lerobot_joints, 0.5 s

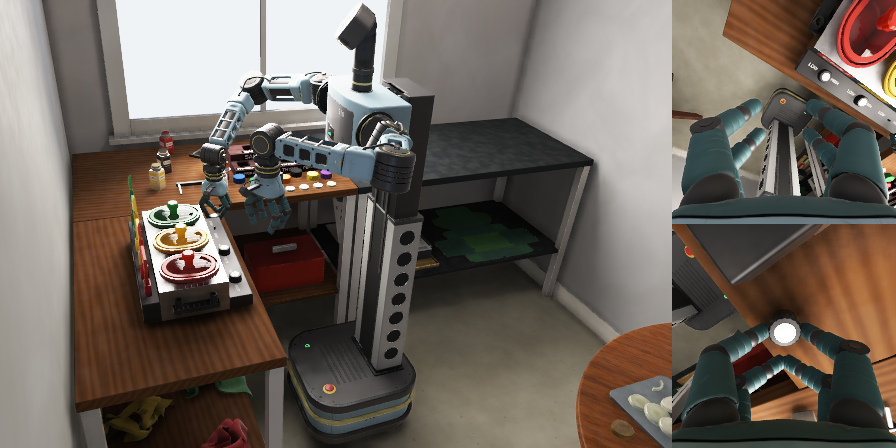R joints 81 51 -115 96 -100 60 -101, 449 -255 21, -1 0 -100, 87 -50 0, 26, tips 19 -20 129, 19 22 131, -19 4 124, -19 -5 124. L joints 115 69 -108 117 -80 91 -14, 419 282 277, 0 0 -100, 50 -87 1, 45, tips 18 31 131, 19 -31 131, -19 -30 131, -19 30 131. Torso joints 754. Base. Camera 775 1530 1013, -35 -80 -49, -93 37 6
{"right_j1.pos": 81.3, "right_j2.pos": 51.1, "right_j3.pos": -114.9, "right_j4.pos": 96.4, "right_j5.pos": -100.2, "right_j6.pos": 59.6, "right_j7.pos": -100.8, "right_grip.pos": 23, "right_thumb_x.pos": 19.1, "right_thumb_y.pos": -20.3, "right_thumb_z.pos": 129.0, "right_index_x.pos": 18.6, "right_index_y.pos": 22.1, "right_index_z.pos": 130.6, "right_middle_x.pos": -18.6, "right_middle_y.pos": 4.5, "right_middle_z.pos": 124.2, "right_ring_x.pos": -18.6, "right_ring_y.pos": -4.6, "right_ring_z.pos": 124.2, "left_j1.pos": 115.0, "left_j2.pos": 69.3, "left_j3.pos": -107.5, "left_j4.pos": 116.7, "left_j5.pos": -79.7, "left_j6.pos": 91.1, "left_j7.pos": -13.7, "left_grip.pos": 41, "left_thumb_x.pos": 18.3, "left_thumb_y.pos": 30.7, "left_thumb_z.pos": 131.1, "left_index_x.pos": 18.6, "left_index_y.pos": -30.9, "left_index_z.pos": 131.2, "left_middle_x.pos": -18.6, "left_middle_y.pos": -29.7, "left_middle_z.pos": 130.7, "left_ring_x.pos": -18.6, "left_ring_y.pos": 30.1, "left_ring_z.pos": 130.9, "t1.pos": 753.9, "forward.pos": 0.0, "left.pos": 0.0, "turn_left.pos": 0.0}

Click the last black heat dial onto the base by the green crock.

{"right_j1.pos": 89.2, "right_j2.pos": 56.9, "right_j3.pos": -110.9, "right_j4.pos": 105.4, "right_j5.pos": -96.7, "right_j6.pos": 69.5, "right_j7.pos": -90.9, "right_grip.pos": 10, "right_thumb_x.pos": 18.7, "right_thumb_y.pos": 10.2, "right_thumb_z.pos": 114.7, "right_index_x.pos": 18.6, "right_index_y.pos": -24.4, "right_index_z.pos": 99.6, "right_middle_x.pos": -18.6, "right_middle_y.pos": -21.8, "right_middle_z.pos": 104.8, "right_ring_x.pos": -18.6, "right_ring_y.pos": 21.8, "right_ring_z.pos": 105.2, "left_j1.pos": 115.0, "left_j2.pos": 69.3, "left_j3.pos": -107.5, "left_j4.pos": 116.7, "left_j5.pos": -79.7, "left_j6.pos": 91.1, "left_j7.pos": -13.7, "left_grip.pos": 41, "left_thumb_x.pos": 18.3, "left_thumb_y.pos": 31.6, "left_thumb_z.pos": 131.4, "left_index_x.pos": 18.6, "left_index_y.pos": -31.0, "left_index_z.pos": 131.1, "left_middle_x.pos": -18.6, "left_middle_y.pos": -29.5, "left_middle_z.pos": 130.8, "left_ring_x.pos": -18.6, "left_ring_y.pos": 30.3, "left_ring_z.pos": 130.9, "t1.pos": 753.9, "forward.pos": 0.0, "left.pos": 0.0, "turn_left.pos": 0.0}
